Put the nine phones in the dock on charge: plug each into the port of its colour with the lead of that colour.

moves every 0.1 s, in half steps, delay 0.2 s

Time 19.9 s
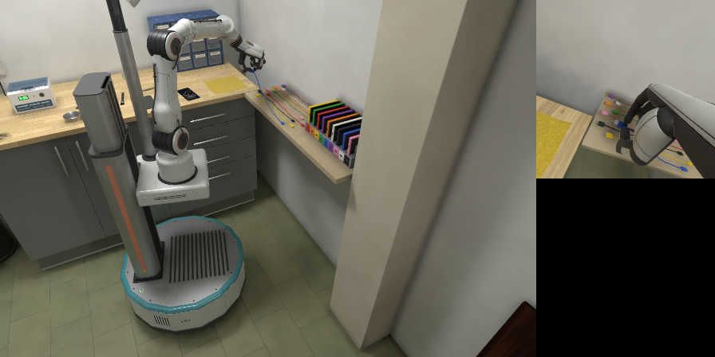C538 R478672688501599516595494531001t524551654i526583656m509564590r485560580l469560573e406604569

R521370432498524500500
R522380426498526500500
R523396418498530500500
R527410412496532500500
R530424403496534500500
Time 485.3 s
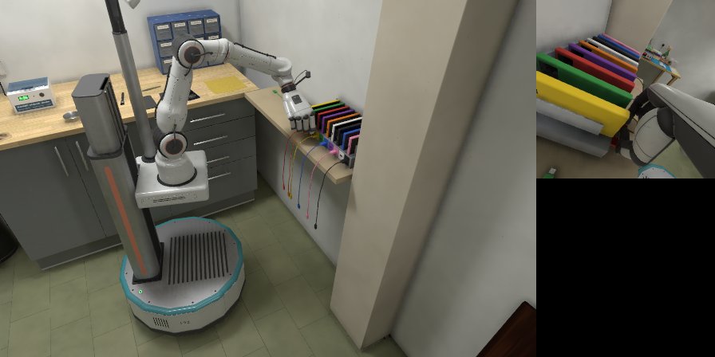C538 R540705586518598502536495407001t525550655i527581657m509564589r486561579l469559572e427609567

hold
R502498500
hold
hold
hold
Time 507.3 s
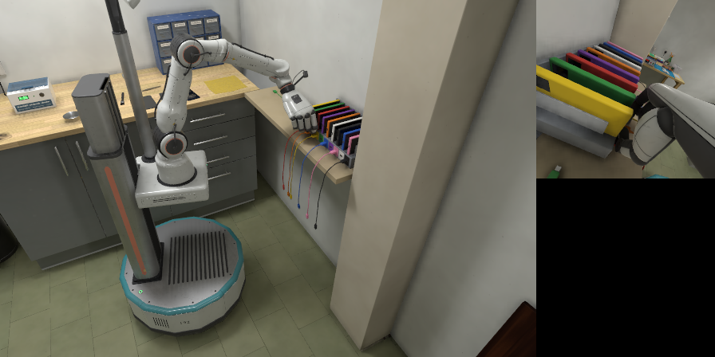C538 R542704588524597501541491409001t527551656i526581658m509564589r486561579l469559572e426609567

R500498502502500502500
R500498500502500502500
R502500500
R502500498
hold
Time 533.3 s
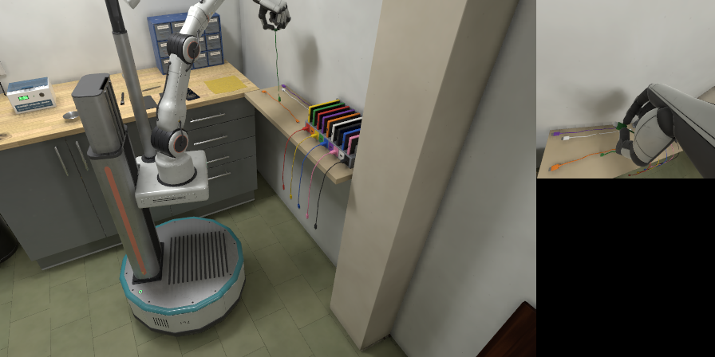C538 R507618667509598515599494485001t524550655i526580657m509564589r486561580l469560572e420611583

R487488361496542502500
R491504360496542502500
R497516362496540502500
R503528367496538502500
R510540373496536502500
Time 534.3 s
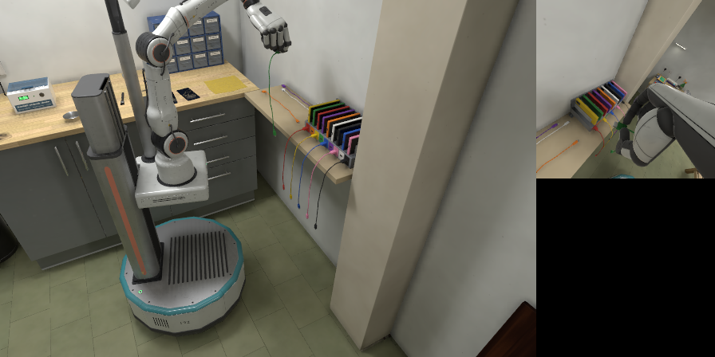C538 R509625600516598508567495426001t524550655i526580657m509564589r486561580l469560572e401603553

R548616420498522500500
R548622428498518500500
R547620436498516500500
R548616446500514498500
R548614454500514498500
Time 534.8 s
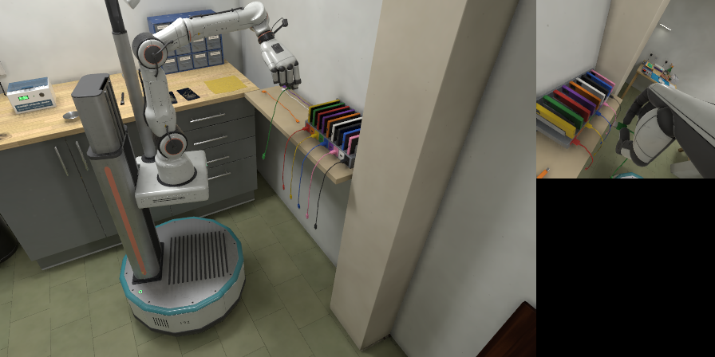C538 R520653577516599505551496414001t524550655i526580657m509564589r486561580l469560572e399603552

R545608462498512498500
R542600473498508498500
R537588481500506498500
R531576487500506498500
R526566494
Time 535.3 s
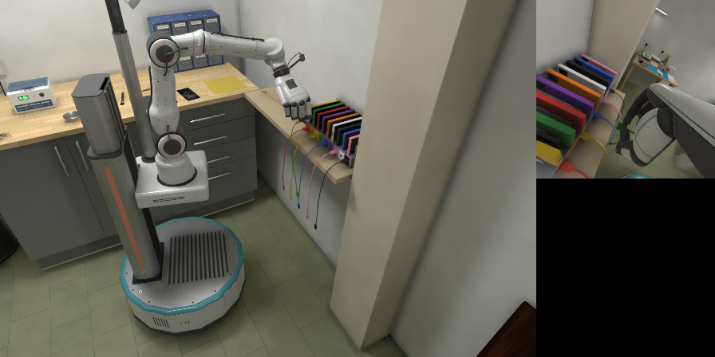C538 R533682567516599504542496409001t524550655i526580657m509564589r486561580l469560572e409604556

R522552500
R518540505
R512530505
R508520503
R504512502
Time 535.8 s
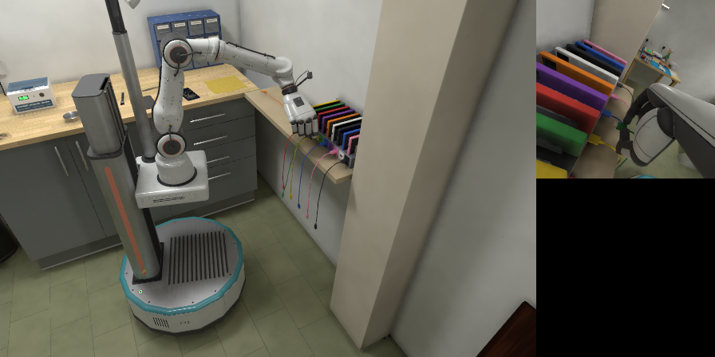C538 R540699566517599503539496408001t524550655i526580657m509564589r486561580l469560572e420606559

R502506500
hold
hold
hold
hold
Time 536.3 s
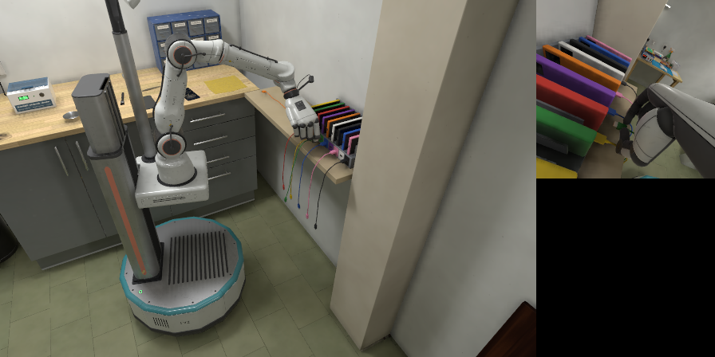C538 R542702566517598503539496408001t524550655i526580657m509564589r486561580l469560572e422607560

hold
hold
hold
R498498500
hold
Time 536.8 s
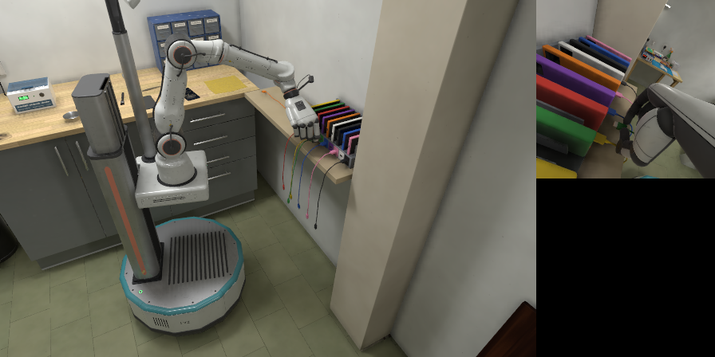C538 R542702566517598503539496408001t524550655i526580657m509564589r486561580l469560572e422607560

hold
hold
hold
hold
hold
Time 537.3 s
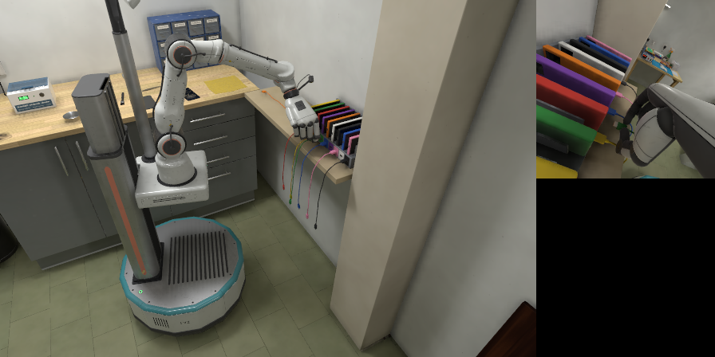C538 R542702567517598503539496408001t524550655i526580657m509564589r486561580l469560572e422607560

hold
hold
hold
hold
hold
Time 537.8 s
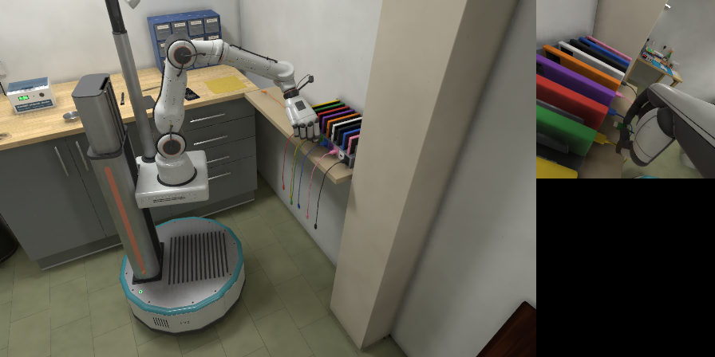C538 R542702567517598503539496408001t524550655i526580657m509564589r486561580l469560572e422607560

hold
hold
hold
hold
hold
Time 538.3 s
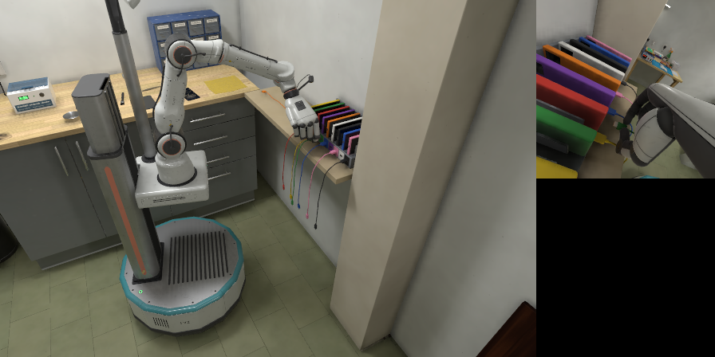C538 R542702567517598503539496408001t524550655i526580657m509564589r486561580l469560572e422607560

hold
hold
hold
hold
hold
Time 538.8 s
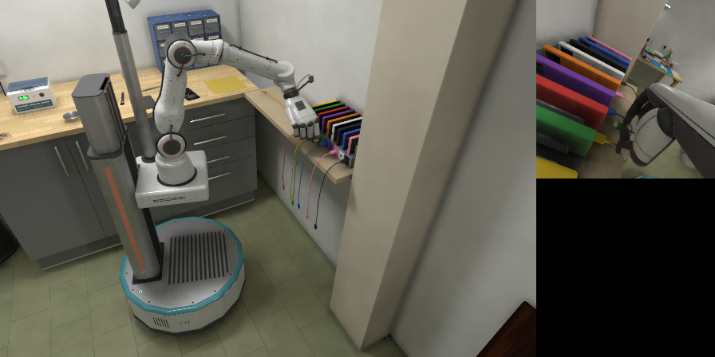C538 R542702567517598503539496408001t524550655i526580657m509564589r486561580l469560572e422607560

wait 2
R504502502t503514493i502488493
R510506505i502487493
R515510507502502500500
R517510507
R517508507
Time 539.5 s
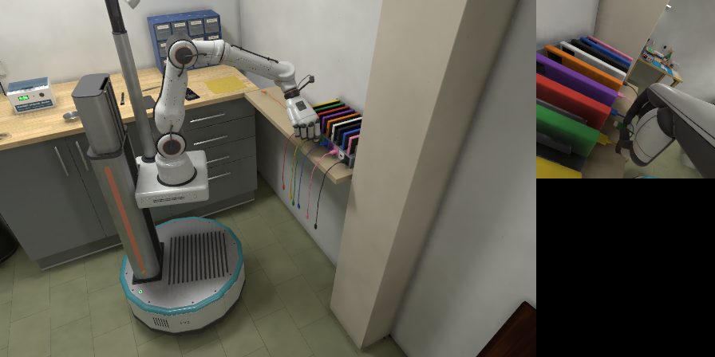C538 R543703567517598503539496408001t525549655i526580657m509564589r486561580l469560572e424607561

R513504507
R508500503
R506498502
hold
hold
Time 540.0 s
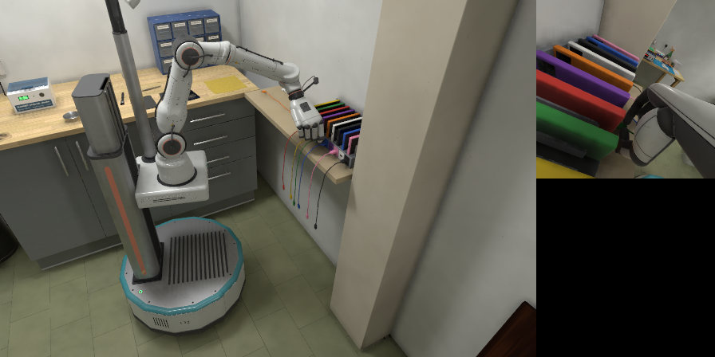C538 R547705569517598504539497408002t525549655i526580657m509564589r486561580l469560572e428609562

hold
hold
R498498498502498498500
R498498498502496498500
R498498498500492498500
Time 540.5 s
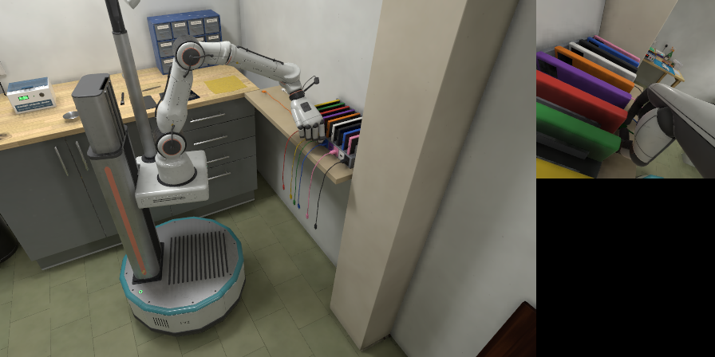C538 R548705570517598504539497408002t525549655i526580657m509564589r486561580l469560572e428609562

R500498500500490498500
R498498500502492498500
R498496498502494498500
hold
hold
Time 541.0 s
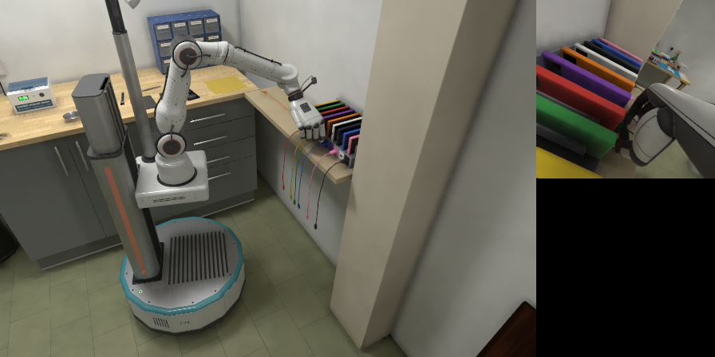C538 R548705570518598506544497410001t526549655i526580657m509564589r486561580l469560572e426608561

hold
R498498500t500514493
hold
R498496500
R498496500
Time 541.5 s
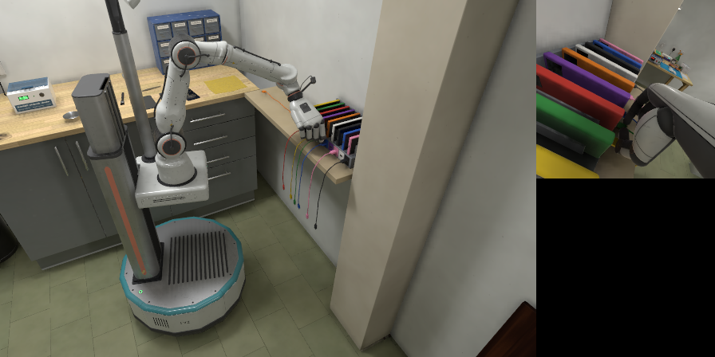C538 R548705570519598506546497411001t525549655i526580657m509564589r486561580l469560572e425608561

hold
R500498500
R502498500
R502498500
R502498502
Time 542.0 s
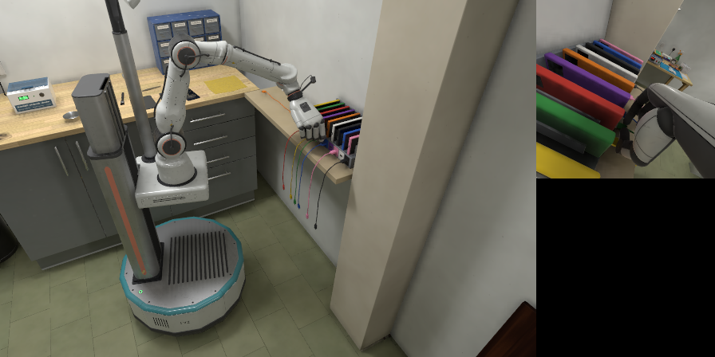C538 R548704570519598506546497411001t524550655i526580657m509564589r486561580l469560572e425608561

hold
hold
hold
hold
hold
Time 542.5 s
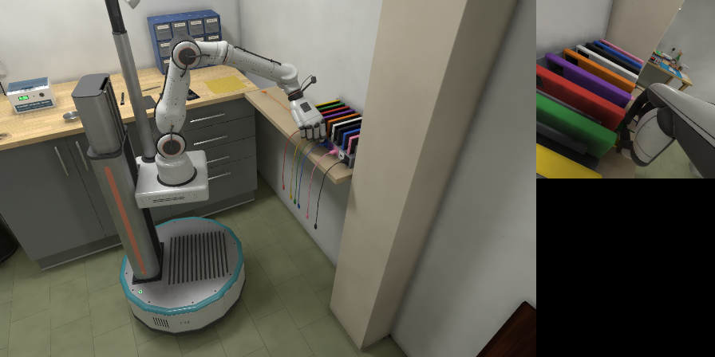C538 R548704570519598506545497411001t523550655i526581658m509564589r486561580l469560572e426608561

R502498500500504500500
R502498500500508500500
R500500500500510500500
R500500500500510498500
R500500500500510498500
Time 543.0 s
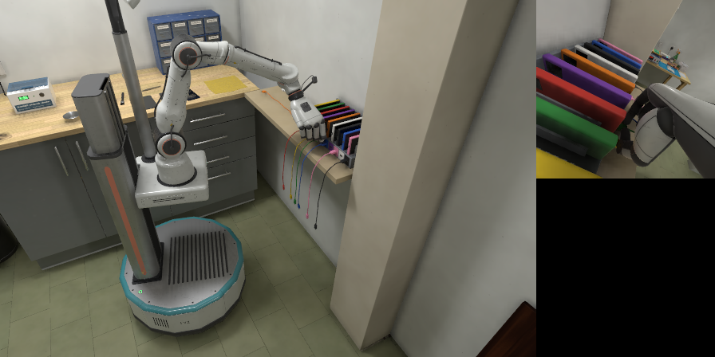C538 R549704570519598506543497410001t522550655i526581658m509564589r486561580l469560572e427608562

R500498498500510500500
R502498498500506500500
hold
hold
hold
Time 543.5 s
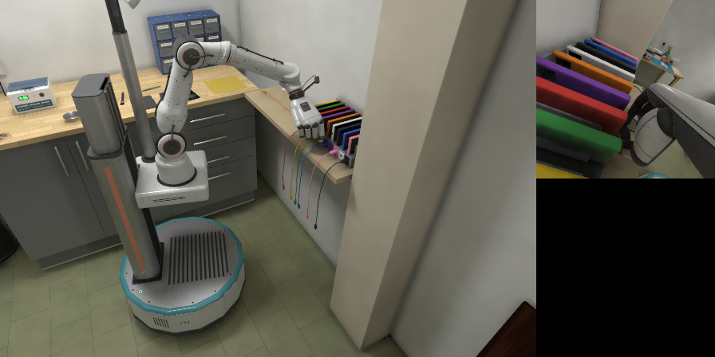C538 R548705570520598504535497406001t522550655i526581658m509564589r486561580l469560572e429609563

hold
R500498498t505514494
R500498498502502500500
R500498496
R502498496500502500500
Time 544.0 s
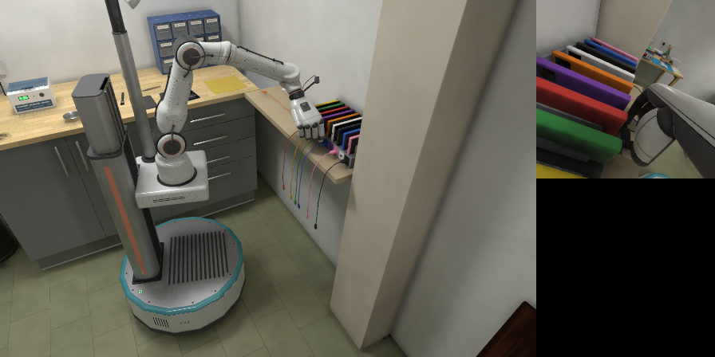C538 R548705570520598504535497406001t522550655i526581658m509564589r486561580l469560572e429609563

R500500496500504500500
hold
R500498496
hold
hold
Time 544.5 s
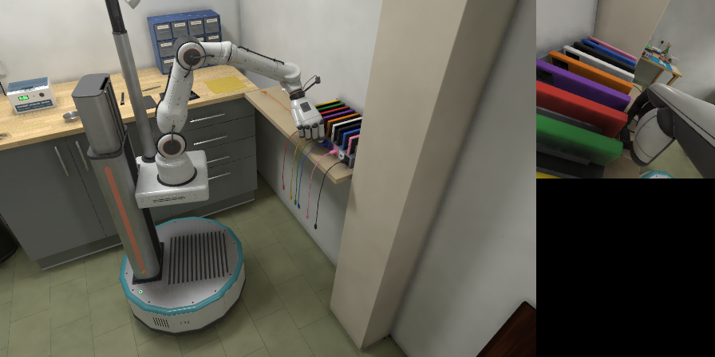C538 R549705570520598505533498406001t523550655i526580658m509564589r486561580l469560572e429609563

hold
hold
Rt505520490i504482489
R500498498t505521489i504481488
R500498500t505522489
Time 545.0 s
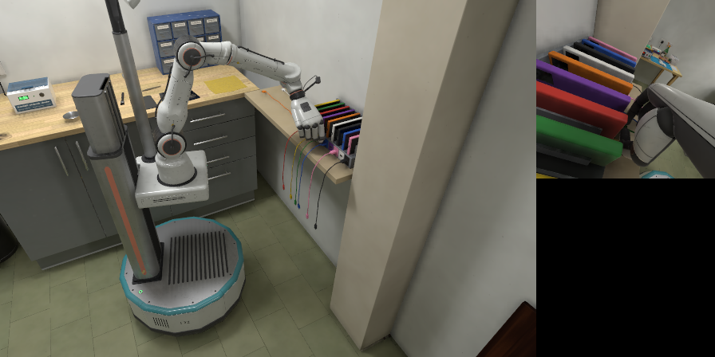C538 R549705570520598505533498406001t523549655i526580658m509564589r486561580l469560572e429609563

hold
R502498502
R504498502
R504498502
R504498502
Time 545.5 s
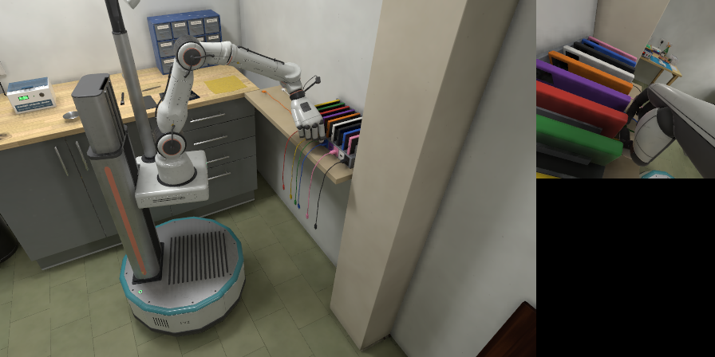C538 R549705570520598505533498406001t524550655i527580658m509564589r486561580l469560572e429609563

hold
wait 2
R504498502500498500500
R504496502502496500500
R502496502502494500500
R502498502502494502500t506521488
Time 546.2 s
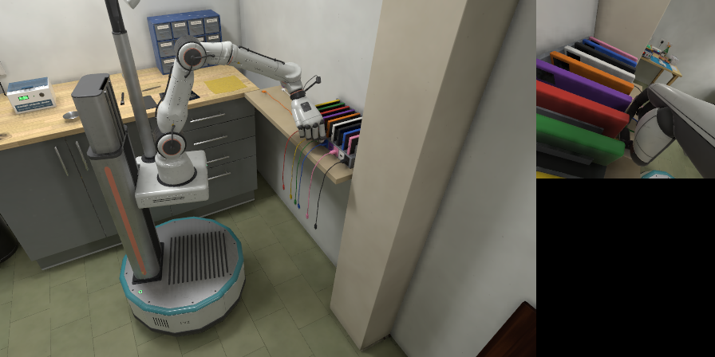C538 R549705570520598505533498406001t524550655i527581658m509564589r486561580l469560572e430610563

R502498502502494502500
R502496502
R500496502502496500500
hold
hold
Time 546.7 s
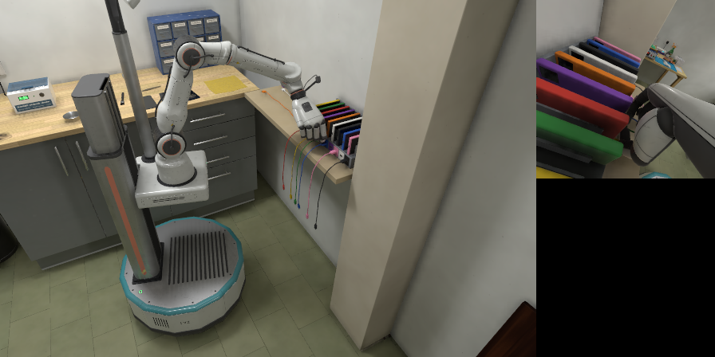C538 R549704570519598507537500407001t523550655i527581658m509564589r486561580l469560572e429609562

R502498502500500498500
R502498504500498496500
R502498504500498496500
R502498504502498496500
R502498504502498494500
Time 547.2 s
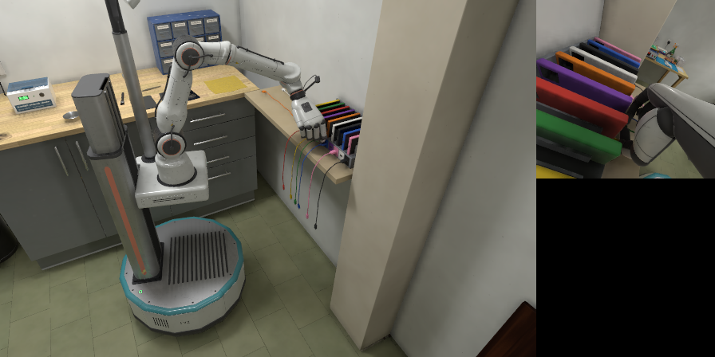C538 R549704570520598508539500408001t523550655i527581658m509564589r486561580l469560572e428609562

R504498504502498494500
R502498504500498496500
R502498504500498496500
hold
hold
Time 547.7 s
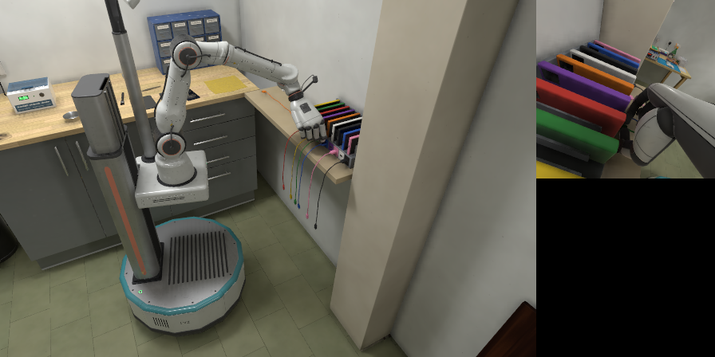C538 R550704571524597509540499408001t524550655i527581658m509564589r486561580l469560572e426608561

R500498500500500500500
Rt506521489
hold
hold
R498498498
hold
